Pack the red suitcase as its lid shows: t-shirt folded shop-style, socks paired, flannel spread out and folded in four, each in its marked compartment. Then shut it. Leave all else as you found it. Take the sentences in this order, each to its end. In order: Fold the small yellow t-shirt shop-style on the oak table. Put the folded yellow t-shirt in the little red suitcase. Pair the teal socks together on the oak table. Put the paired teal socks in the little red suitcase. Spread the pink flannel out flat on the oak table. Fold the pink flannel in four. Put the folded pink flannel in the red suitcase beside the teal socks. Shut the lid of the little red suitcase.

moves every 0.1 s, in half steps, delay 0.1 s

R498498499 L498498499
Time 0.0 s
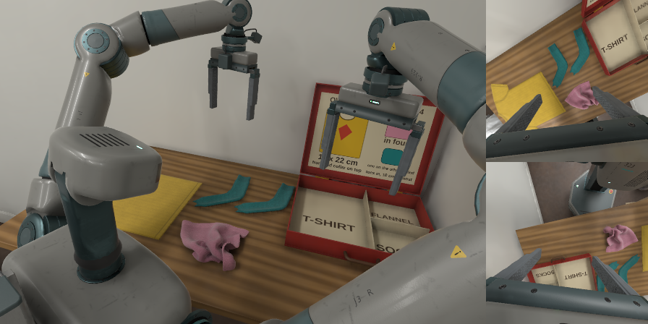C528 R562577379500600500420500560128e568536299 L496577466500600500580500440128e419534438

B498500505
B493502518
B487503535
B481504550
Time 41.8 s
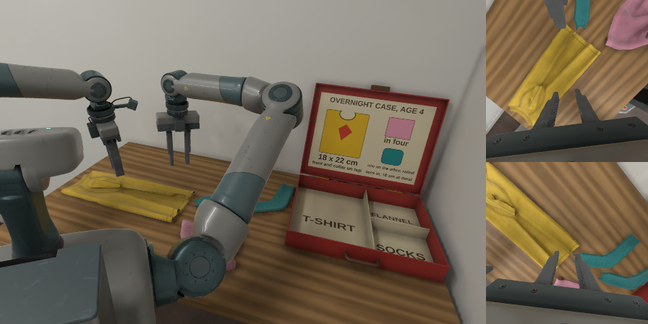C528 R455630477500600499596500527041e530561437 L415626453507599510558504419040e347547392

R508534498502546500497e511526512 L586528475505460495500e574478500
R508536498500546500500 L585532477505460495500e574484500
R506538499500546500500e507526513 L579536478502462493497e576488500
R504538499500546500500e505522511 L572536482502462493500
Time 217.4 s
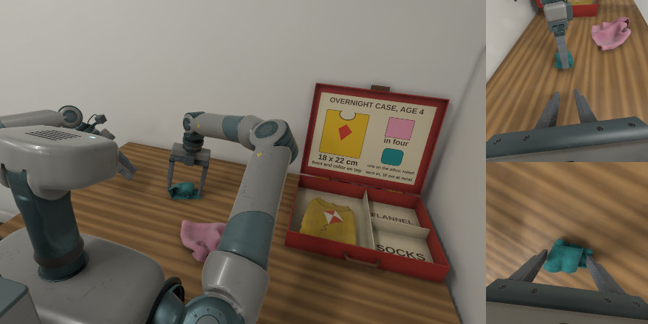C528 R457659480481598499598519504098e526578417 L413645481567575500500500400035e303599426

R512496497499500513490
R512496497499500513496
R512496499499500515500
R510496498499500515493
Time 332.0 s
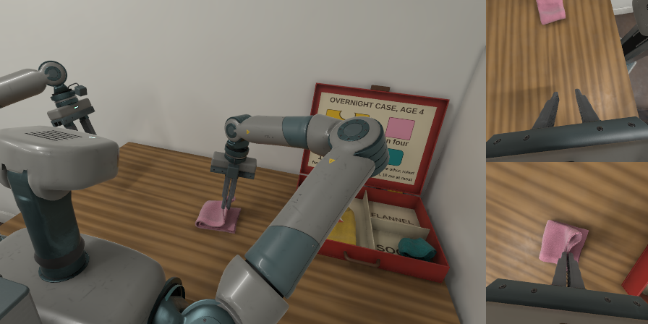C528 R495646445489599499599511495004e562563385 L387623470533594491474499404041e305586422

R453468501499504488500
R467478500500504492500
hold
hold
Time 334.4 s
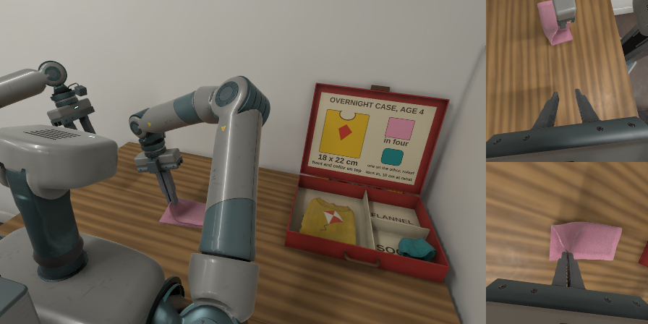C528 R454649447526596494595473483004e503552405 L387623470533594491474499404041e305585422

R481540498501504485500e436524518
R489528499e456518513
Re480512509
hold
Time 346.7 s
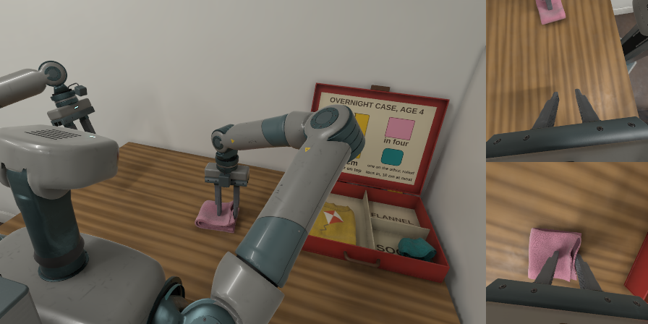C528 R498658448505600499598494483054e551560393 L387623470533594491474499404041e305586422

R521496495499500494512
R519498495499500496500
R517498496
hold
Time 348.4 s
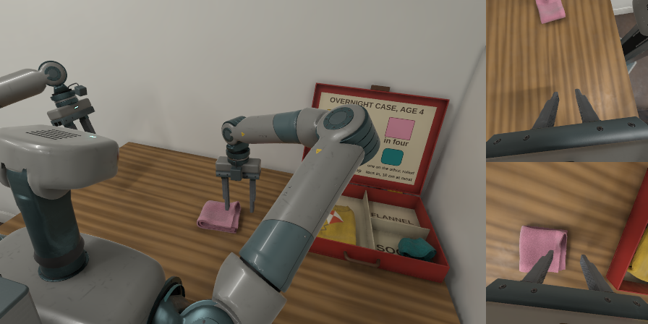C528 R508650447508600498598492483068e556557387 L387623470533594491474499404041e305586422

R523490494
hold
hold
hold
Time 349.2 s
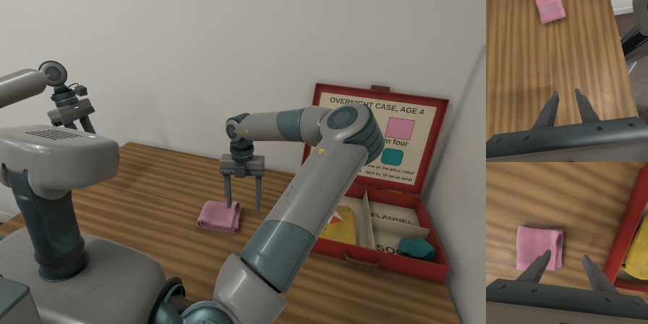C528 R510648447509600498598491483080e556556385 L387623470533594491474499404041e305586422

R460482506
R458484504500500498505
R456488505500500498500
R454492505500500498506
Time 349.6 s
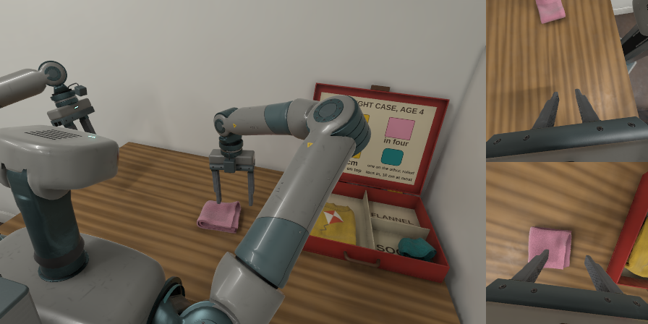C528 R502645448511599498598489483091e550554388 L387623470533594491474499404041e305586422

R448496505500500498500
R443502504500500498500
R441510502
R445518501
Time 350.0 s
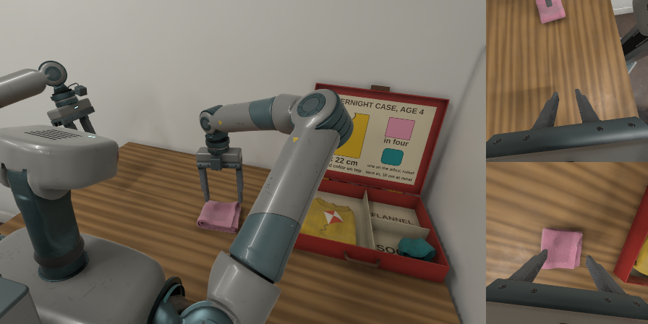C528 R492645449512599497598487483097e541552393 L387623470533594491474499404041e305586422

R459526500
R475530500
R489536499
R498538499e490514517
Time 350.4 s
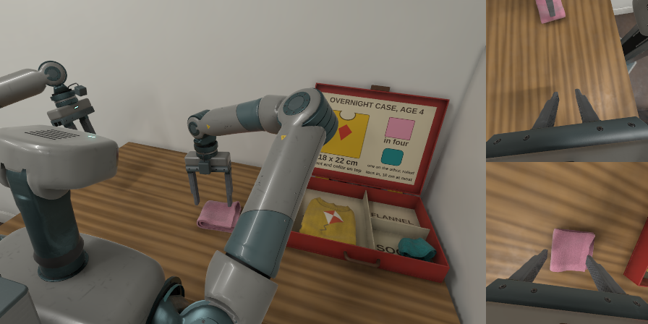C528 R486649450513599497598487483097e537553396 L387623470533594491474499404041e305586422

R500540498
R501542498
R501542498
R501538498
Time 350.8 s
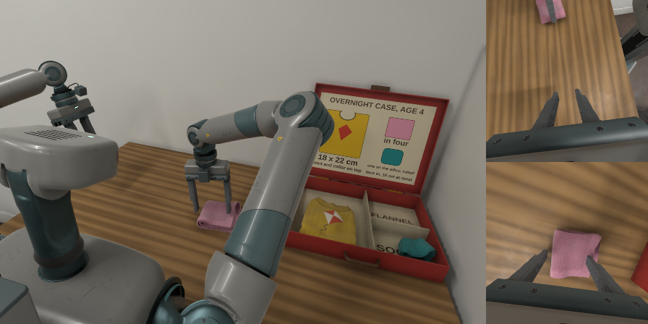C528 R486658450512599497598487483097e536556400 L387623470533594491474500404041e305586422

R501524498
R501510498500500500493
R503502497
R507500496500500498487
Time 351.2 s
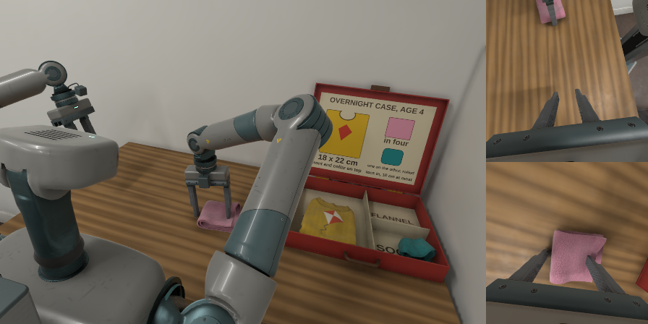C528 R486660449513599497598487483091e536558401 L387623470533594491474500404041e305586422

R510500498
R510500498501500498490
R512500497501500498490
R511500495499500496493
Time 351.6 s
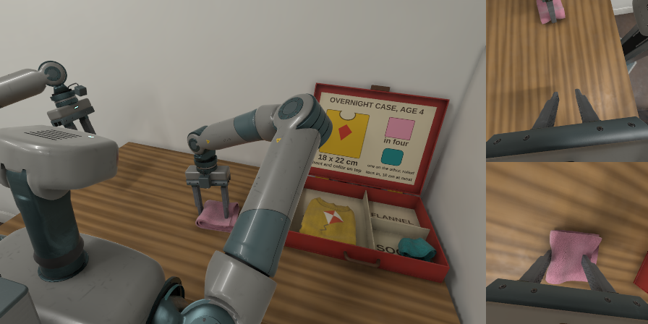C528 R487660449515599498597485483074e536557400 L387623470533594491474499404041e305586422

R511502495499500496500
R511502495499500496494
R512500497499500496500
R512500497499500496493
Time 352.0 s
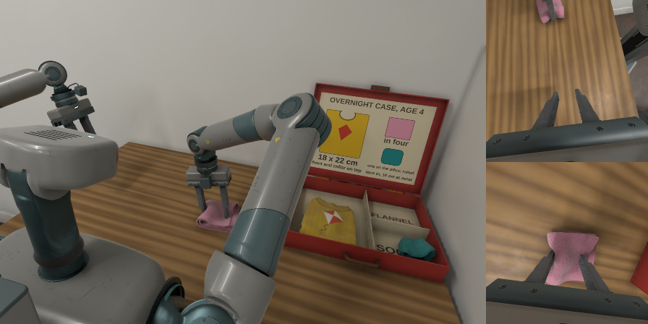C528 R489660449517598497597482484061e535557400 L387623470533594491474499404041e305586422

R512500497499500496500
R511500495499500496500
hold
R505500497500500498500
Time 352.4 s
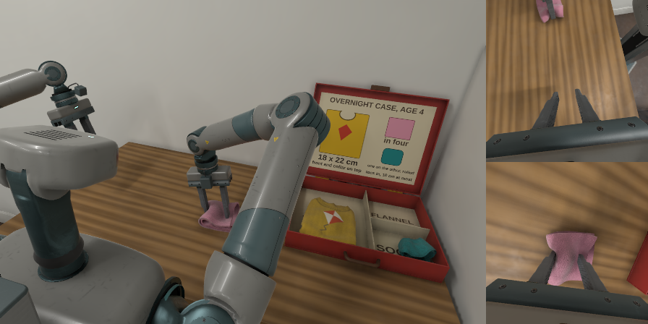C528 R490660449520598496597480484055e534557401 L387623470533594491474499404041e305586422

hold
R503500497500500500503
hold
hold
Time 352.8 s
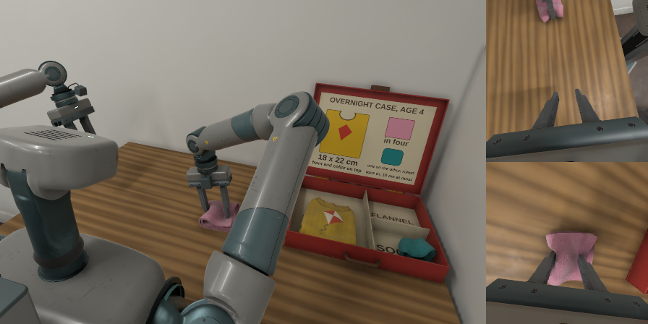C528 R490660449520598496596479484057e534557401 L387623470533594491474499404041e305586422

R501500498500500500497
hold
R501500498
hold
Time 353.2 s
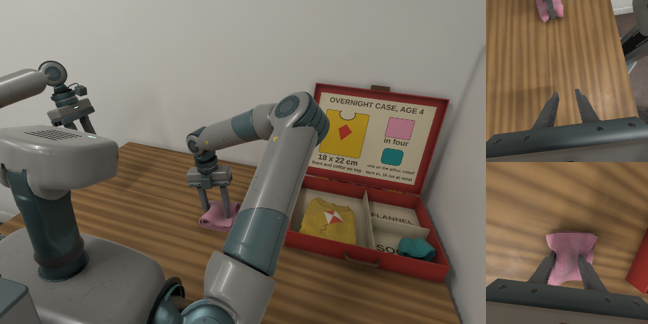C528 R491660449521598496596479484055e534557401 L387623470533594491474500404041e305586422

hold
R505500497501502498496
R508500498501502496500
R510500498499500494496
R512500497498500492500
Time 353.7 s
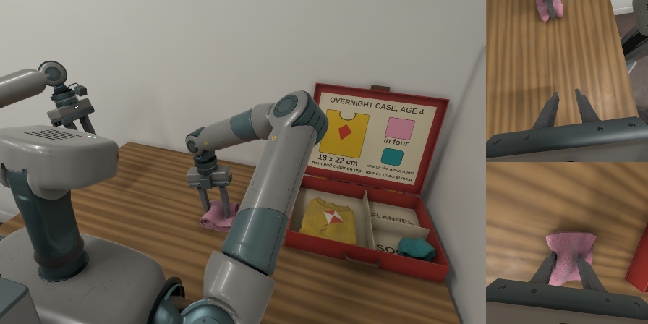C528 R491660449523597496596477483048e533556401 L387623470533594491474500404041e305586422

R511500495498500490496
R513500495499500488500
R513500495499500486496
R516500496498500484500
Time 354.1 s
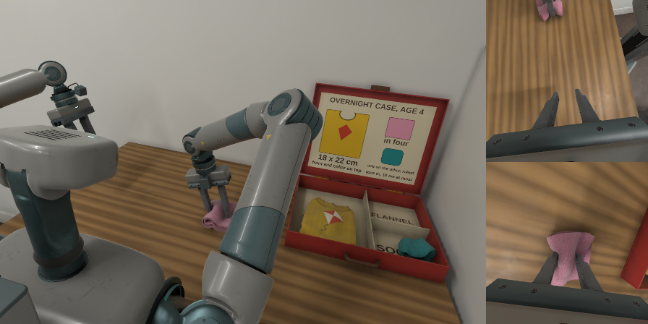C528 R493660448529596495594470484041e530555402 L387623470533594491474500404041e305586422

R516500496497500478496
R516502496496500474500e454508524
R514502497497500480496e466512521
hold
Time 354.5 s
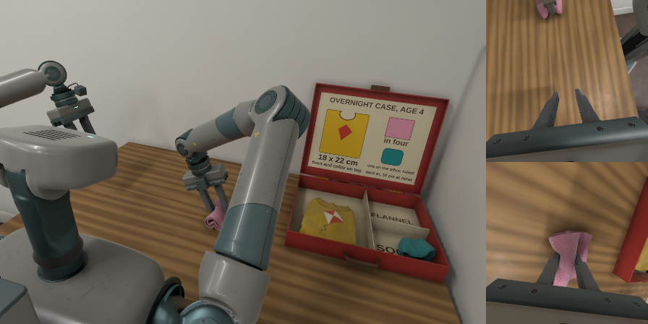C528 R494660448540592493590460484034e524555403 L387623470533594491474500404041e305586422

R508504498499500496496
hold
R505504497500500498496
hold
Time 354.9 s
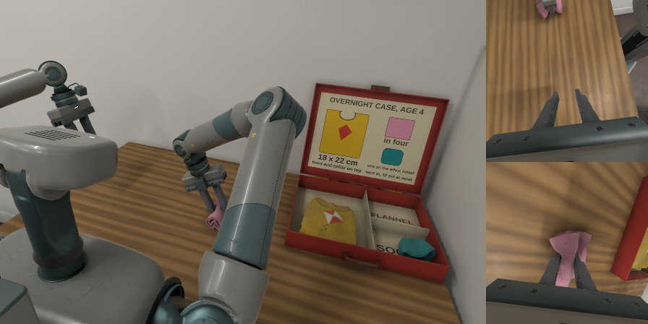C528 R495660448542591493589458485028e523556405 L387623470533594491474499404041e305586422

R503502497500500498496
hold
R503502497500500500496
hold
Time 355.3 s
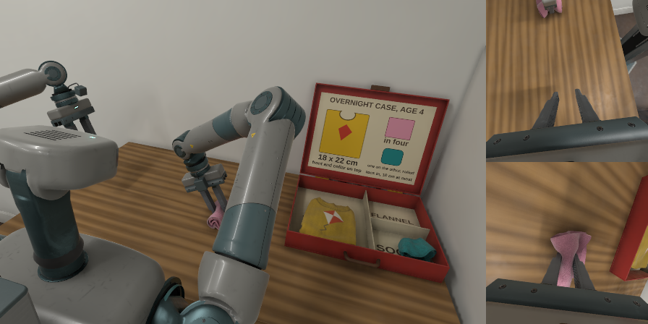C528 R495660448543590493589457485025e522556405 L387623470533594491474499404041e305586422

R501502498500500500496
R501500498500500500500
R501494498500500500496
R501488498500500502505
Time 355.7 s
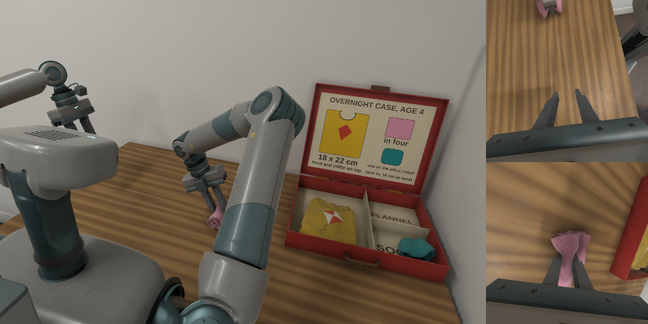C528 R495660448543590493589456485023e522556405 L387623470533594491474499404041e305586422

R501480498
R501476498500500502505
R502468500
R504462499500500500505
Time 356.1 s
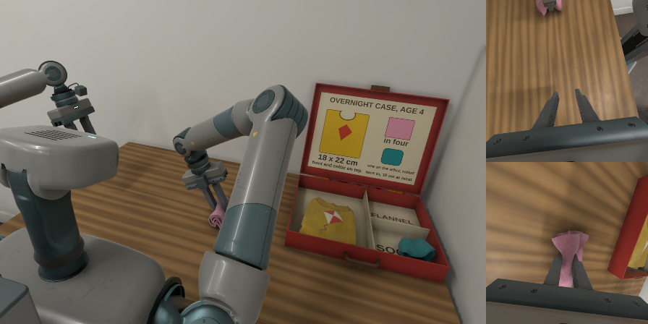C528 R495656448542590493589457485022e523554403 L387623470533594491474499404041e305586422

R506458501
R506456499
R506456499
R506458499
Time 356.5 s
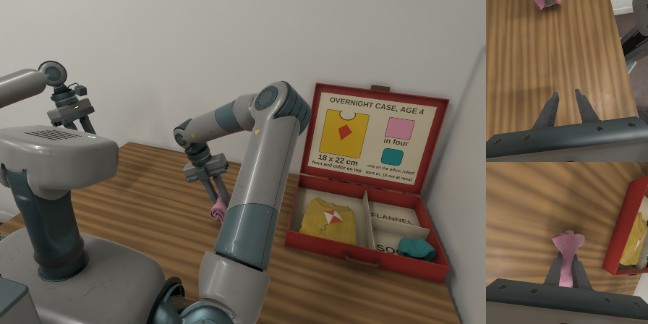C528 R496650448542590493589457485021e524552401 L387623470533594491474499404041e305586422

R504470499
hold
hold
R501498498
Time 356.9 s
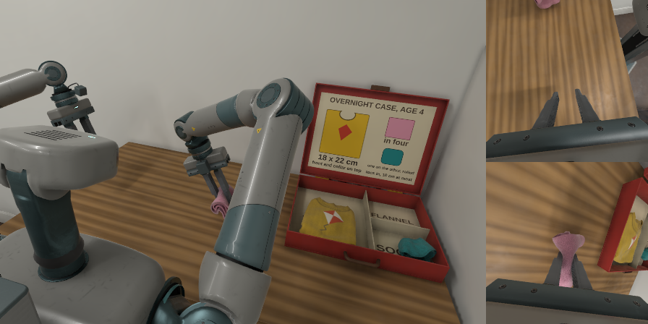C528 R496645448542590493589457485021e524550399 L387623470533594491474499404041e305586422

hold
hold
hold
hold
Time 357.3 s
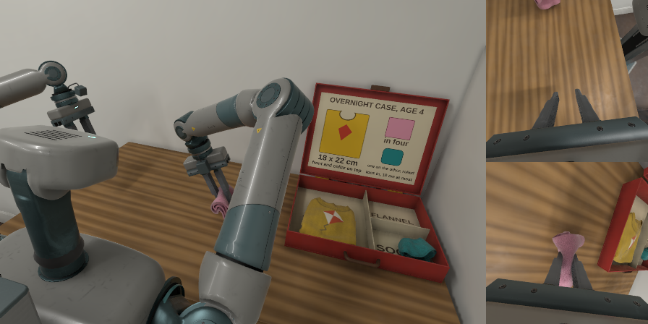C528 R496645448542590493589457485021e524550399 L387623470533594491474499404041e305586422

hold
hold
hold
hold
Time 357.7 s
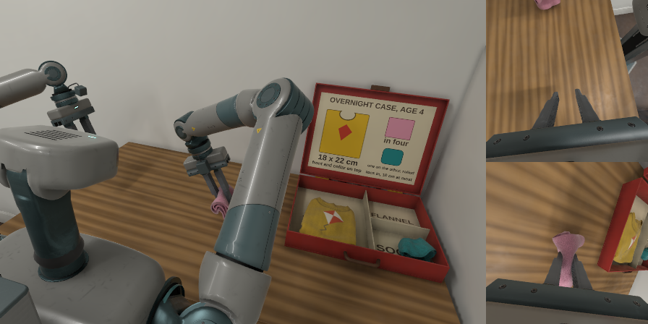C528 R496645448542590493589457485021e524550399 L387623470533594491474499404041e305586422

hold
hold
hold
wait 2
R512482499
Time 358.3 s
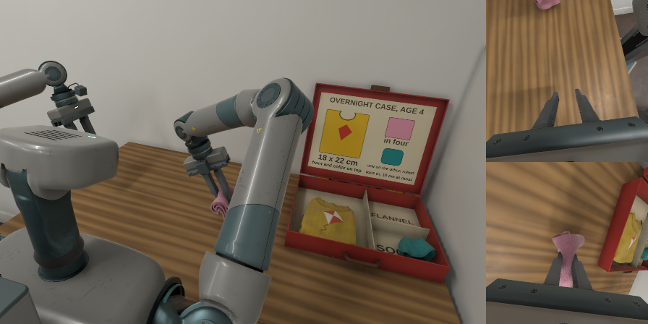C528 R496645448542590493589457485021e524550399 L387623470533594491474499404041e305586422

R523464503500502500500
R532446504
R538440505500504500500
R545438506
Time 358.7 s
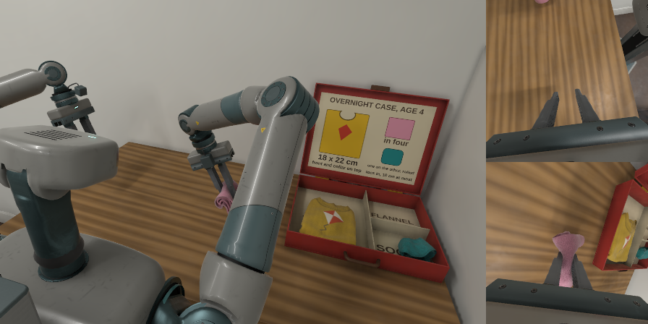C528 R501638449542590492589457484021e527548396 L387623470533594491474499404041e305586422

R548440505500504500500e520484474
R555448505
R561456506
R570468508502504500500
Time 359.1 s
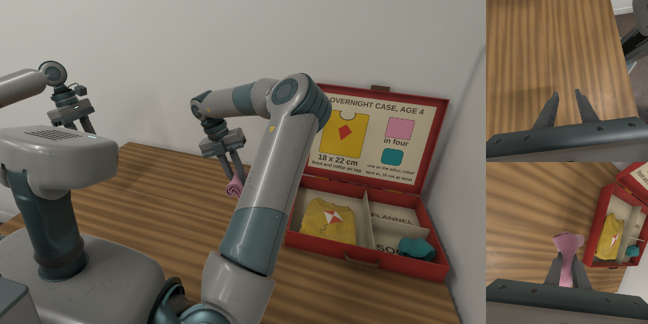C528 R510629451542590491589457482021e532545391 L387623470533594491474500404041e305586422

R578476508
R584480506500504500500
R592482506
R598484507
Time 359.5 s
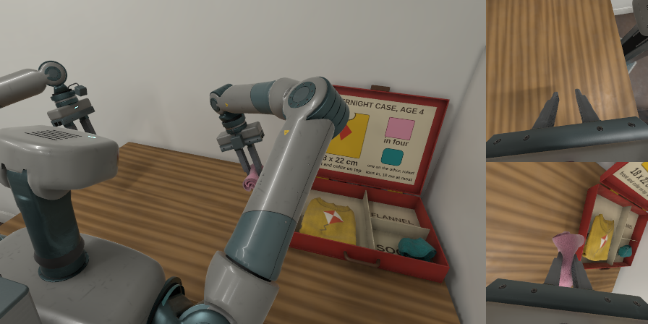C528 R524625452541591491588458481021e540546387 L387623470533594491474499404041e305586422

R605484507501504498500e547512480
R611486508e545512481
R615486507502504500500e549518482
R619488506e565538486
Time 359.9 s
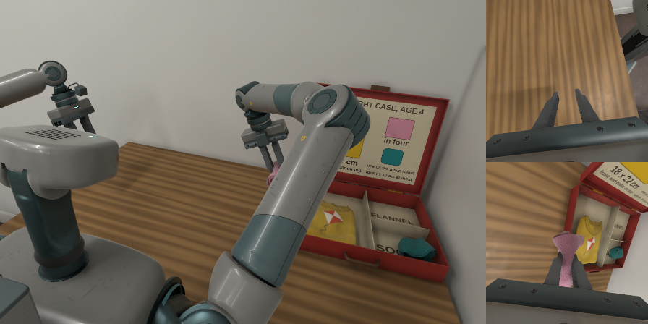C528 R543623454542590490588457479021e549549383 L387623470533594491474500404041e305586422

R621490505500502500500e563544489
R623494505500504498500
R621494505
R618496504
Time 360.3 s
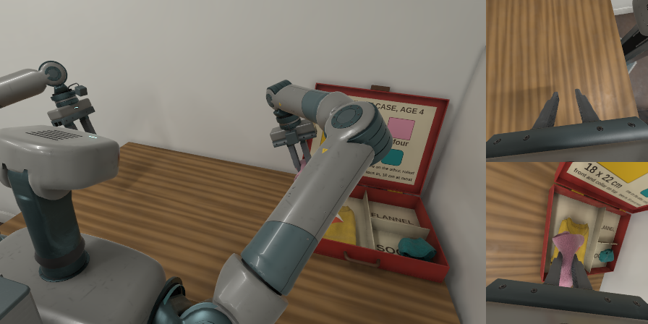C528 R564621455541590489588457477021e560555381 L387623470533594491474499404041e305586422

R618498502502502500500
R618500504502502500500
R620502503502504500500e538546503
R620502503
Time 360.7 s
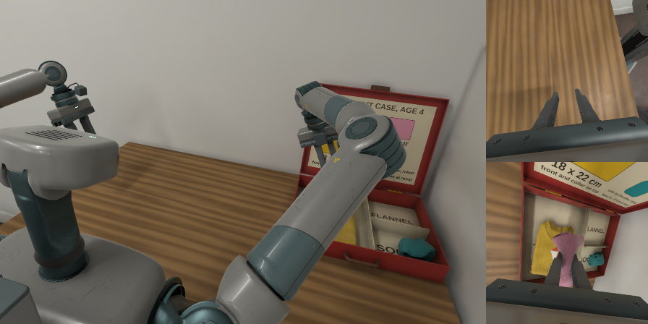C528 R582621456541591489587458477021e565559379 L387623470533594491474500404041e305586422

R620502501
R615504500
R611504499
R607506500e513542521
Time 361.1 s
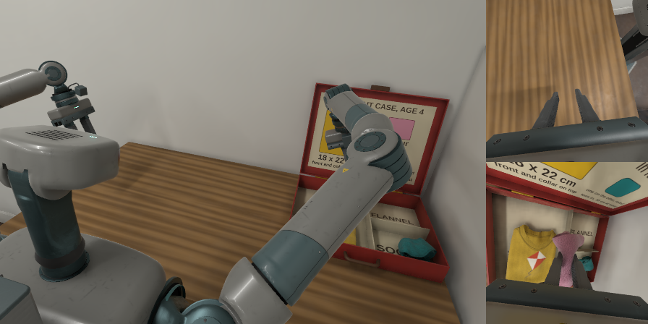C528 R605622457540591488587458476021e571568380 L387623470533594491474500404041e305586422

R603506501e511548526
R597508501
R589508501
R581508501
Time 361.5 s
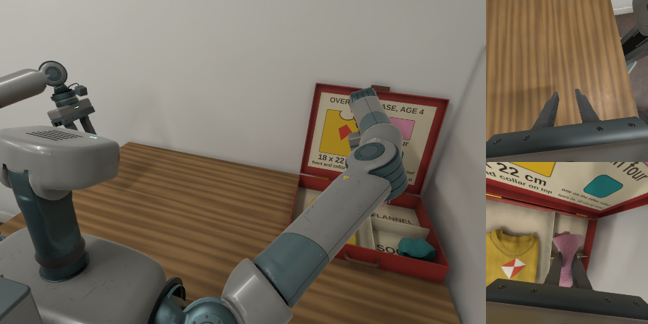C528 R621624457540591488587458475021e572573382 L387623470533594491474500404041e305586422

R572512501
R566522500
R560534500
R553544499
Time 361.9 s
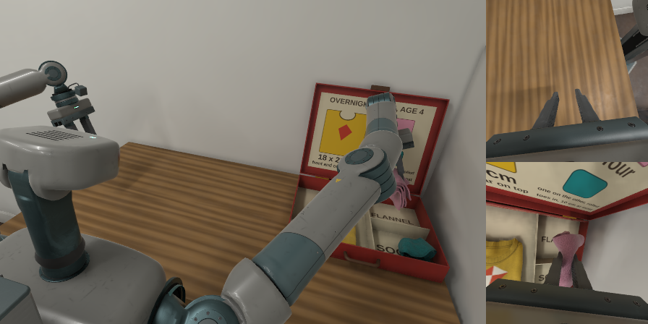C528 R635628458541591489587458476021e571582390 L387623470533594491474500404041e305586422

R547550499
R541550498
R534546498
R522530497
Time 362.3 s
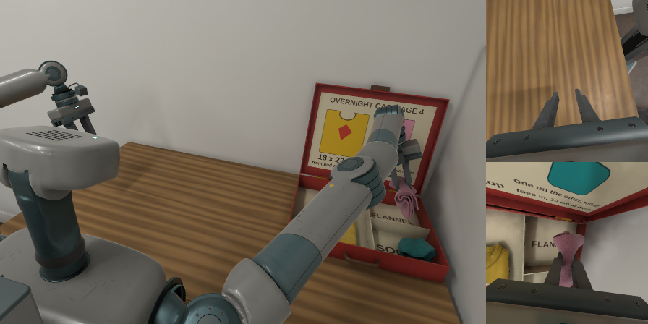C528 R643637458541591489587458475021e569590395 L387623470533594491474500404041e305586422

hold
R499502496
hold
hold
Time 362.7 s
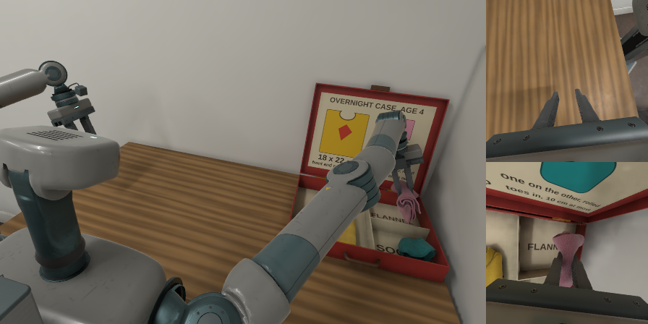C528 R644639458541590489587457476021e569592396 L387623470533594491474500404041e305586422

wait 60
R499500496
R507510494
R513522493
R516530490
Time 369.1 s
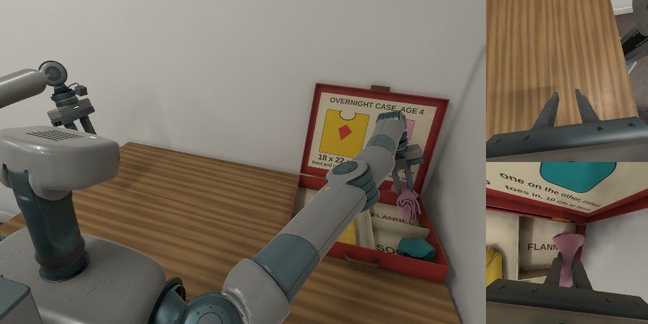C528 R645639458541590489587457475021e569592397 L387623470533594491474500404041e305586422

R518530489
R512528491
R506526492
R501526496
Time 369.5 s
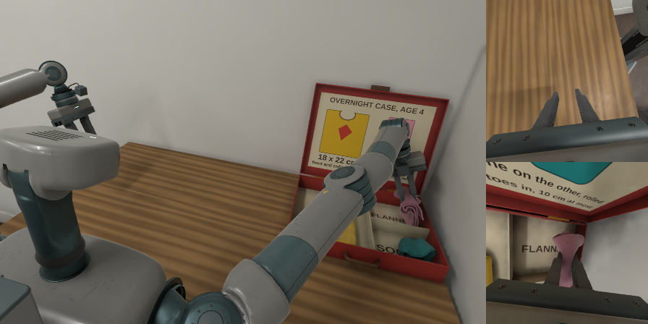C528 R648645457541590489587457476021e569597398 L387623470533594491474499404041e305586422

R499526494
R491520496
R482514500
R474508502
